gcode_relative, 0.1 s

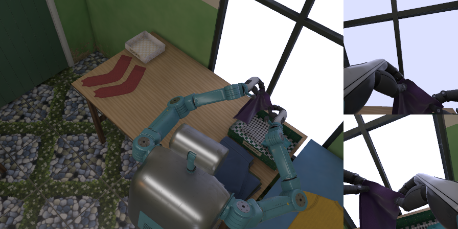R 692 -104 287, 52 74 -42, 85 -51 16, 0, tips 16 43 123, 20 56 126, 5 53 124. L 708 -27 348, 43 -55 -72, -90 -28 -32, 0, tips 16 -42 122, 21 -56 125, 4 -56 124. Base. Camera -381 -228 1538, 48 33 -82, 60 -80 3

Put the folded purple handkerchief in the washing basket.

T1 G91 G1 X-4.2 Y-2.4 Z1.1 A-1.9 B1.0 C2.2 S0.0
T2 G91 G1 X-3.8 Y0.9 Z-3.9 A0.4 B0.9 C-2.2 S0.0
